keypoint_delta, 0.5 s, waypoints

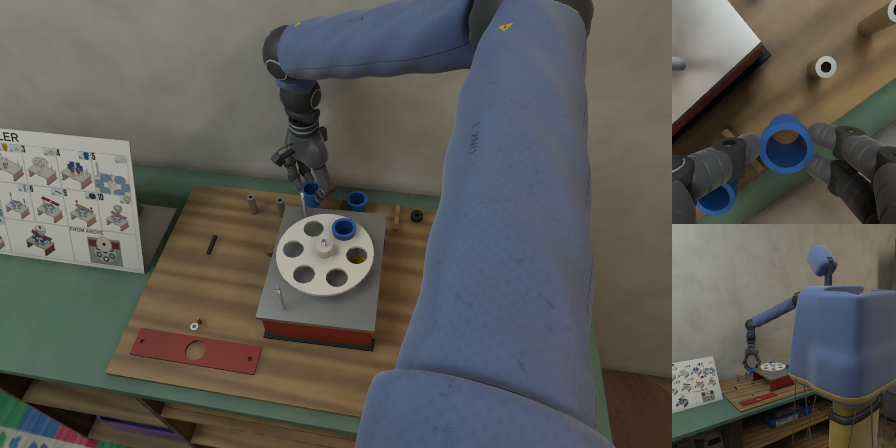R -90 820 738, 0 100 0, -61 0 79, 38, tips 0 -30 176, 15 30 178, -15 30 177. Camera 907, -3 79 61, 100 4 0

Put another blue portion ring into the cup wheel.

R501422498493500513508500486t500511497i500490498m500492498
